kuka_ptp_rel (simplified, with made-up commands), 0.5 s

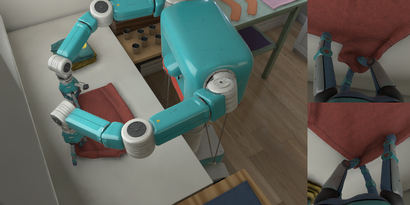R joints 95 23 -96 55 107 -76 36, 566 -85 803, -5 -1 -100, 98 20 -5, 0, tips 0 -6 125, 81 0 120, 0 8 125, -83 0 118. L joints 86 37 -80 66 -87 82 -150, 569 172 812, -3 1 -100, -96 29 3, 0, tips 0 4 124, 81 0 120, 0 -9 125, -81 0 119. Torso joints 351. Base. Camera 434 781 1799, -17 -59 -79, -96 27 1

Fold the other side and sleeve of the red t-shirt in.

R: PTP_REL {A1 1.33, A2 2.79, A3 -0.09, A4 6.01, A5 -1.55, A6 1.87, A7 3.66}
R: SET_ring({ring_x 5.4, ring_y 0.0, ring_z 2.1})
L: PTP_REL {A1 0.88, A2 3.40, A3 0.59, A4 6.92, A5 -1.17, A6 -1.18, A7 6.65}
L: GRIP(0.4)
L: SET_index({index_x -4.5, index_y 0.0, index_z 1.9})
L: SET_ring({ring_x 3.7, ring_y 0.0, ring_z 2.1})
